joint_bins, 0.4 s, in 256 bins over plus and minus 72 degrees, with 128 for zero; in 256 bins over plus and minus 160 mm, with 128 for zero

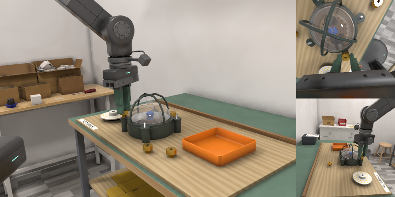R joints -29 34 98 0 49 55, 473 152 80, 0 0 -100, -43 -90 0, 23. Torso joints 413. Camera 616 -608 298, -9 97 -24, 100 8 -5

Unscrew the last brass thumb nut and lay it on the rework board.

128 128 128 128 128 76 0 128
